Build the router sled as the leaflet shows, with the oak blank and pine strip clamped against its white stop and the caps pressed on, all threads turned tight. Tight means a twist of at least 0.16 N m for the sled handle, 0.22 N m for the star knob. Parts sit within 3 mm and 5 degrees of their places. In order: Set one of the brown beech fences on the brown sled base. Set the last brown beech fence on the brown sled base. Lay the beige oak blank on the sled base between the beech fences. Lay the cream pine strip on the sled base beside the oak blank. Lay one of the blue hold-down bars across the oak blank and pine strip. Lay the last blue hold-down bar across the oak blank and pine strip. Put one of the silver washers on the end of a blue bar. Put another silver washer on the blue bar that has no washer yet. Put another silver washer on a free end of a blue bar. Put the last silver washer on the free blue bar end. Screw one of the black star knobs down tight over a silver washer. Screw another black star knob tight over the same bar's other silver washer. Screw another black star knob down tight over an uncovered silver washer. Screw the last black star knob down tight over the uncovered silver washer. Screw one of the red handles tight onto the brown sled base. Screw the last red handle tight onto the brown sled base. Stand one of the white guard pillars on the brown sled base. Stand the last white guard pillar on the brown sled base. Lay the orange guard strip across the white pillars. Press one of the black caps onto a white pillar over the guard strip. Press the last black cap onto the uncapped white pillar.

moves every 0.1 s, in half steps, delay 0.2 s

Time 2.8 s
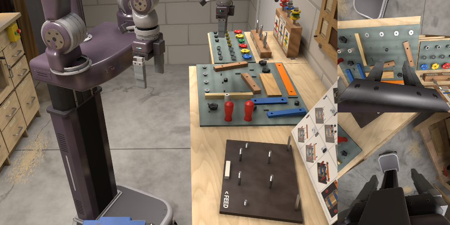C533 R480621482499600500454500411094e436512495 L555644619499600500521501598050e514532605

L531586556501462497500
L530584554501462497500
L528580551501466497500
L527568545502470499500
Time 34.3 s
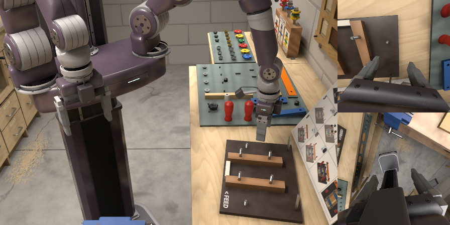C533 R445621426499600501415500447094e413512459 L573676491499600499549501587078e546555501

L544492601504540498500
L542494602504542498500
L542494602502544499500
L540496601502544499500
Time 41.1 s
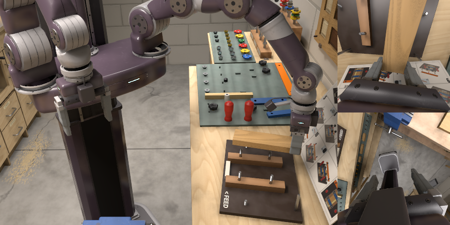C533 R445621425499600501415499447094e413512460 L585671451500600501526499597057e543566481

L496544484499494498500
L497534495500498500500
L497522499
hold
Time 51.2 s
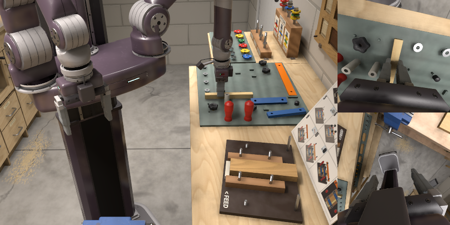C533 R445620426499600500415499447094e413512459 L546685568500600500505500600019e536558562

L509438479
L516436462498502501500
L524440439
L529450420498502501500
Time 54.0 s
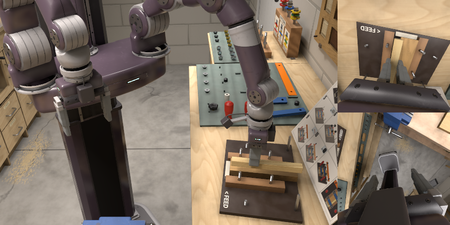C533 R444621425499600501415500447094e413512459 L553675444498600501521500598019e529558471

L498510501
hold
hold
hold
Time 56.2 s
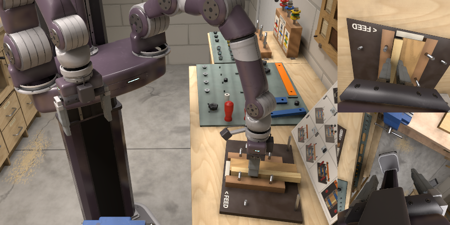C533 R444621425499600501415500447094e413512459 L554682444500600500521500598019e530564470

L494508501
L492502502
L492498502
L495498503
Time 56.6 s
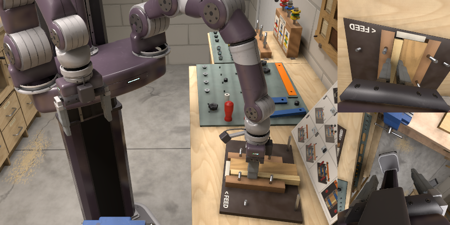C533 R445621425499600501415500447094e413512459 L553685444500600500521500598019e530566469

L495498503
hold
L496498502
hold
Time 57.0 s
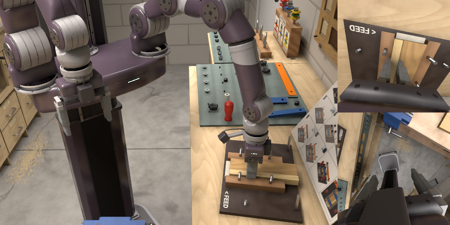C533 R445621425499600501415499447094e413512459 L552685444500600500521500598019e530565469

L496498502500500500510
L496498502500500500509
hold
hold
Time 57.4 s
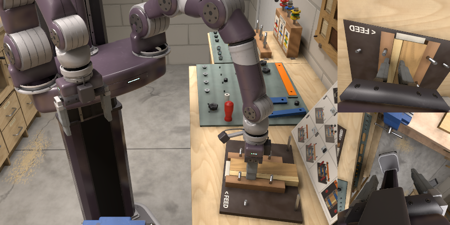C533 R444621426499600501415500447094e413512459 L552685445500600500521500598029e530565469

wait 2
L498490501
L498478501
L499462503
L499450507
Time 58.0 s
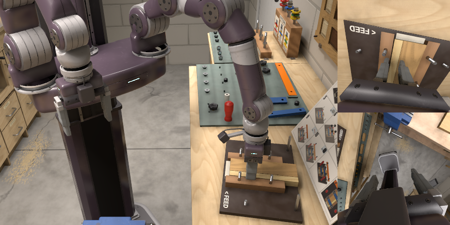C533 R445621425499600501415500447094e413512459 L552683444500600500521500598028e530564469

L508448518500498500500
L519452535500496500520
L533462560501496502500
L545474578501494502500
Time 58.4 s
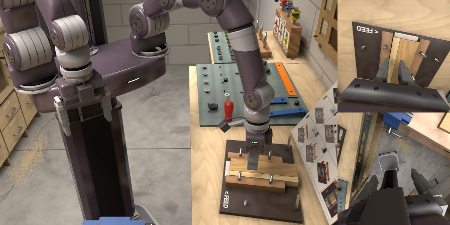C533 R444621425499600501415500447094e413512459 L554673447500600500520500598028e529554474

L551484588502492499500
L554488594502492499500
L555492595502492499500
L555496595502492499500
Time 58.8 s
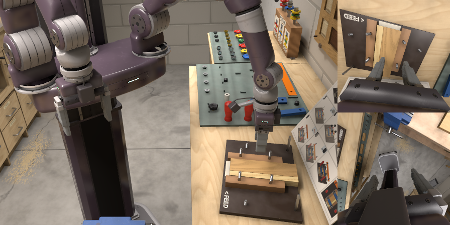C533 R445621426499600501415500447094e413512459 L564668464500600500515500599048e536550486

L555498595502494499500
L555502595501494497500
L557504596500492496500
L556506595502492495500
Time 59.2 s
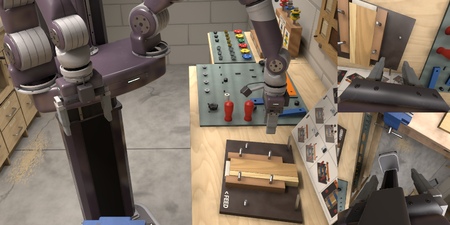C533 R445621426499600501415500447094e413512459 L576668484499600499510501600048e544550500

L554508594502492495500
L555510595502492495500
L555514595502492495500
L555514593503492494500
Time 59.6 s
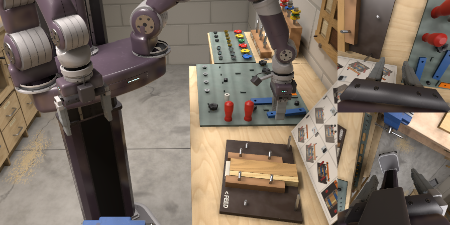C533 R445621426499600501415500447094e413512459 L588670505502600499503501600048e549555514

L550514587502494495500
L543514574501494493500
L531510556
L519506535503498496500
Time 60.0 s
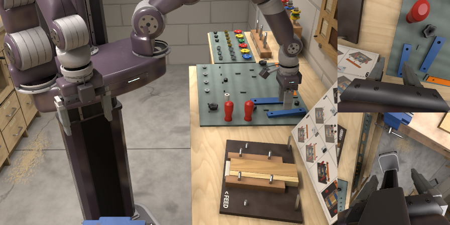C533 R445621426499600501415500447094e413512459 L600673524505600499498501600048e553561525

L509502516
hold
hold
hold
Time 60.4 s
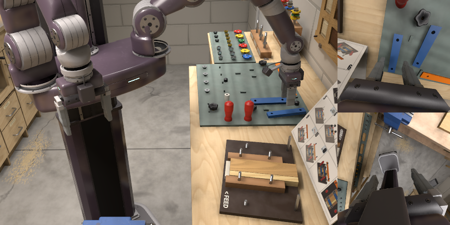C533 R445621426499600501415500447094e413512459 L604675530507600500497500600048e554564528

L498498501
hold
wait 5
L498506501
L496520502498498501500
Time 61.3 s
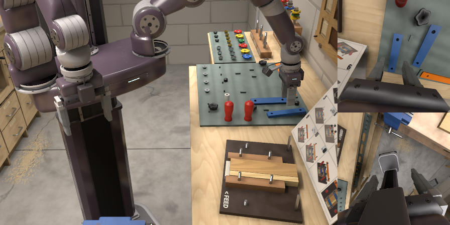C533 R445621426499600501415499447094e413512459 L604675530507600500497500600048e554564528

L496536502
L498546501498500501500
L498544501
L498536501
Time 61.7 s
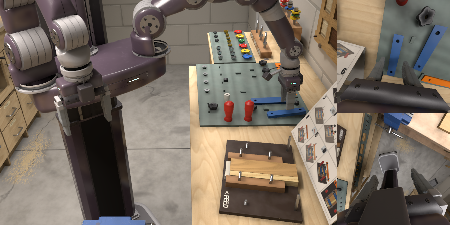C533 R445621426499600501415500447094e413512459 L604682530506600499496501600048e556570528

L498522501499500498500
L498510501
hold
hold
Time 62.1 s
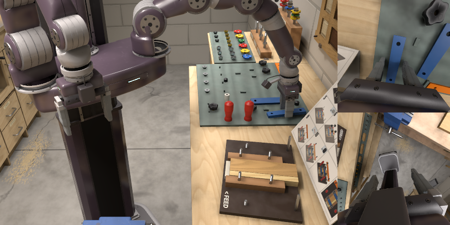C533 R445621426499600501415500447094e413512459 L604688530506600499496501600048e557576528

L497498499500500500460
L497498499500500500460
L500496500500500500460
L498496501
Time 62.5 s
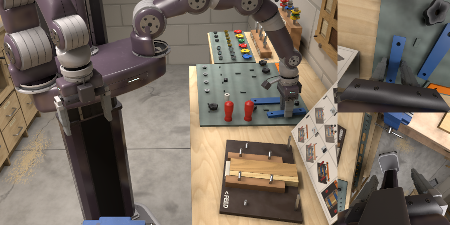C533 R445621426499600501415499447094e413512459 L604688530506600499496501600027e557576528

hold
hold
hold
L498490501
L497480499
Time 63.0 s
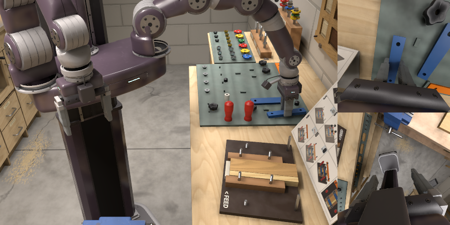C533 R445621426499600501415499447094e413512459 L604688530506600499496501600027e557576528

L496466497500498500500
L492454493500496500500
L481450478501490502500
L472454461499482503500
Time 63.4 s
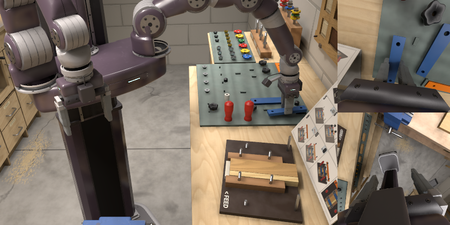C533 R445621426499600501415499447094e413512459 L604683530507600499495501600027e556570528

Re500502500 L461462442500472504500e491452464
L452470426499462507500
L447476415499458507500
L447480411498458505500
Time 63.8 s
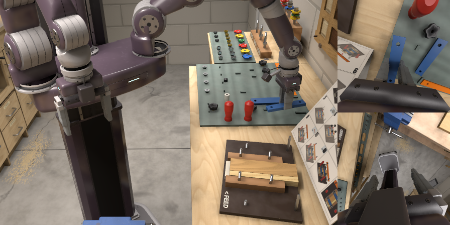C533 R444621426499600501415499447094e413512459 L597675520504600501478500598027e553559520

L448480410497456504500
L450480409497456504500
L452484408497456504500
L455486406496456502500
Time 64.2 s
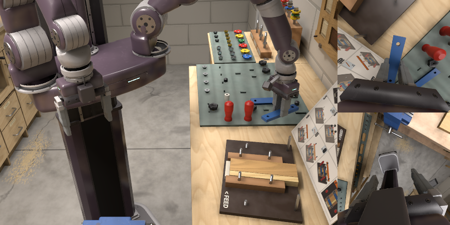C533 R445621425499600501415499447094e413512459 L587670501501600501448499585027e548553507

L459488404497456499500
L459492404498456501500
L461496403498456501500
L465500403497456499500
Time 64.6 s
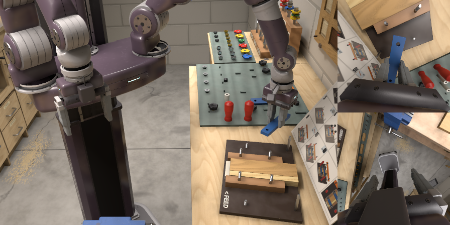C533 R445621426499600501415499447094e413512459 L578668480500600501423499564027e543552494

L468504404497458499500
L470508407498460501500
L477512424498466501500
L484516445497476499500
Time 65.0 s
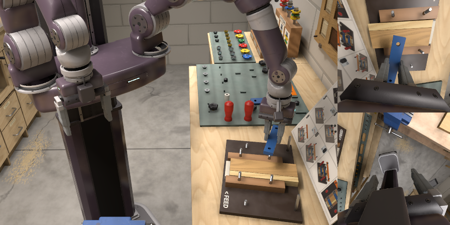C533 R445621425499600501415499447094e413512460 L571669459500600501407500536027e537555481

L489514467497486499500
L492510486
L497504495500498500500
hold
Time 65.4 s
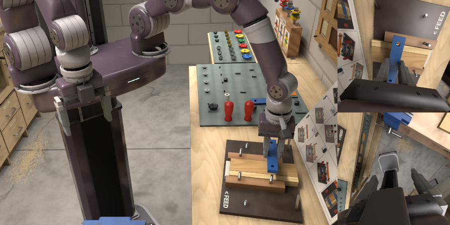C533 R445621425499600501415500447094e413512460 L568672449500600500402500521027e536559476

L498498501
hold
hold
hold
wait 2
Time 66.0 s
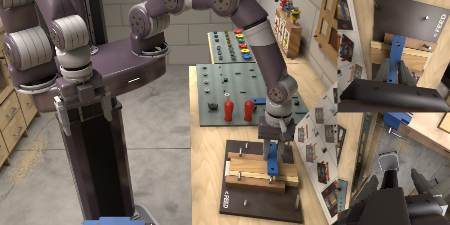C533 R445621425499600501415500447094e413512460 L568673449499600500402499520027e536560476

hold
L498498501
L498500501
L498504501499500503500
L497506499
L497510499
L498512501
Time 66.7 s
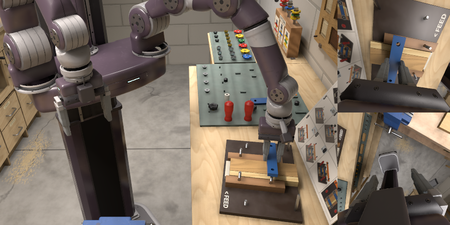C533 R445621425499600501415500447094e413512460 L568674449498600500402498520027e537561476

L498510501
L498506501
L498502501
hold
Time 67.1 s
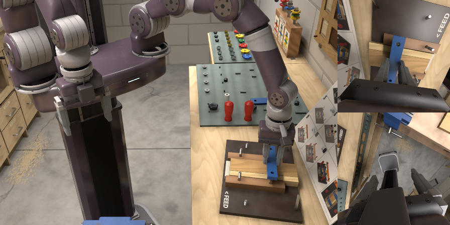C533 R445621425499600501415500447094e413512460 L568677448498600500402498520027e537563475

hold
L496504502
L496512502
L498514501
L498510501
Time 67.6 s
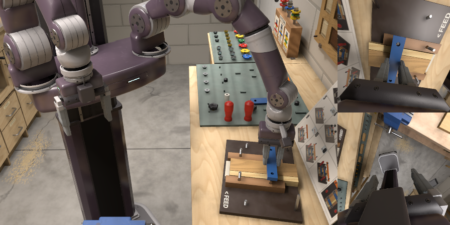C533 R445621426499600501415500447094e413512460 L568679448498600500402498520027e538565475

L498504501
L496502502
L497500499
hold
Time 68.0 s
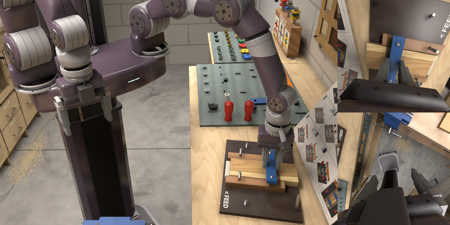C533 R445621425499600501415499447094e413512460 L568681448498600500402498520027e538566475

L500500500
L502500504
L499500503
L496500502
